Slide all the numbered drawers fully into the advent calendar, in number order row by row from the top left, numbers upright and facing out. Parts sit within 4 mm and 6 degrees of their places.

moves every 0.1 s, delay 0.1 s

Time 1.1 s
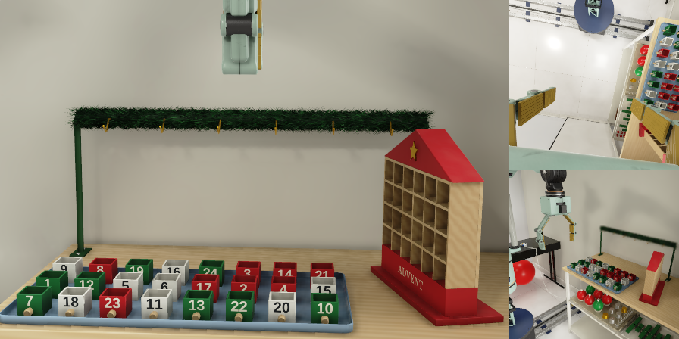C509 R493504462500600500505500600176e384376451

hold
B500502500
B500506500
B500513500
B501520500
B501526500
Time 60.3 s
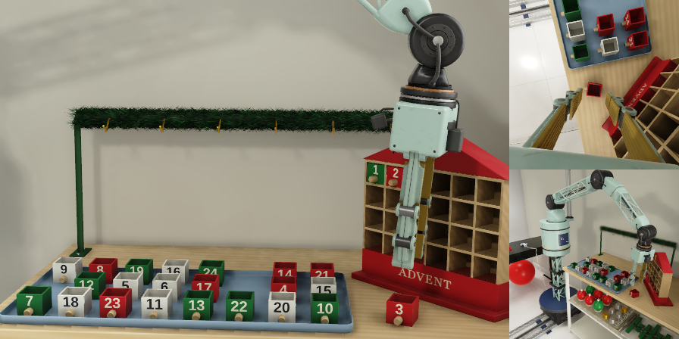C509 R561579565492600503541500591061e474424577

R498502497501504501500
R497502495501506502500
R497502496502509503500
R497502496503512504500
R498502495503514505500
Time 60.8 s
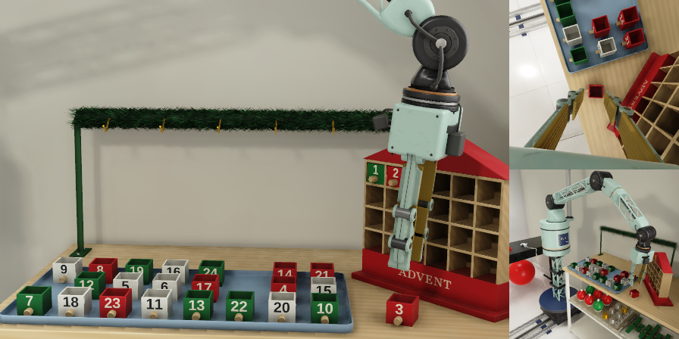C509 R560579563488599507554500584053e475427573

R498502496504516506500
R497501496505517506500
R497503496506517505500
R498503496506516505500
R498502496506516504500
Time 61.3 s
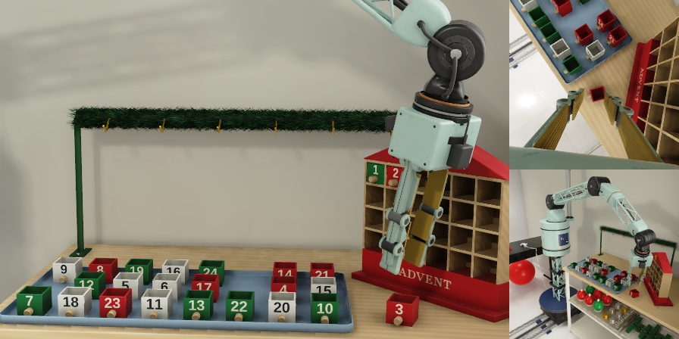C509 R559580561483596520577501564053e475436566

R498502496506517504500
R497502496507517504500
R498502496507517503500
R498502496507517502500
R498501497508516502500
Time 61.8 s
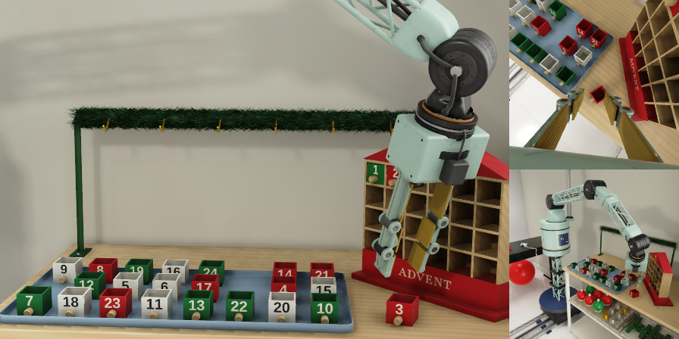C509 R557581559486592535593501536053e474440557

R498502496508516502500
R498503496508517501500
R498502496508517501500
R498501496508517500500
R498502496507517500500
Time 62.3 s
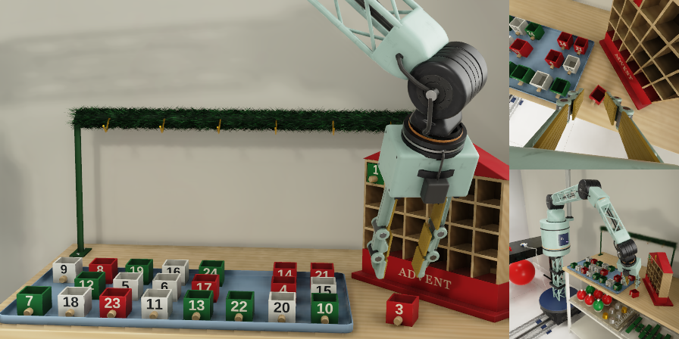C509 R557583558497586550600501505053e470438547

R497501496507517499500
R498502496508517499500
R498502496508517499500
R499503496507516498500
R498502497506514498500
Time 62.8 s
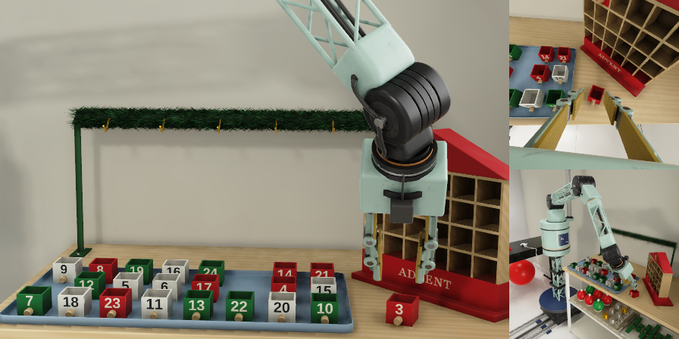C509 R556584556516579559597500474053e466433538

R498502496505512498500
R498503496504510498500
R497506496503507499500
R496510494
R497512495500501500500
